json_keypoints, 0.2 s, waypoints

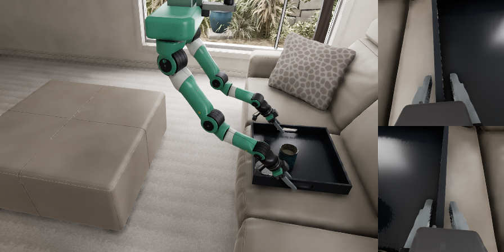R 576 -345 474, 70 0 -71, 0 -100 0, 28. L 574 72 473, 70 0 -71, 0 -100 0, 31. Base. Camera 235 -1176 1353, -13 79 -60, 98 18 2
{"right": {"points": [491.2, -344.7, 559.5, 575.8, -320.9, 474.3, 575.8, -369.0, 474.5]}, "left": {"points": [490.1, 72.6, 558.5, 574.3, 46.9, 473.0, 574.2, 97.9, 472.9]}, "base": [0.0, 0.0, 0.000]}

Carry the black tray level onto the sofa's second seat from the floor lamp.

{"right": {"points": [491.7, -344.1, 561.4, 576.1, -314.3, 476.1, 576.3, -374.2, 476.3]}, "left": {"points": [489.9, 73.1, 561.1, 574.2, 43.0, 475.8, 574.2, 102.9, 475.6]}, "base": [-0.2, 0.0, 0.000]}
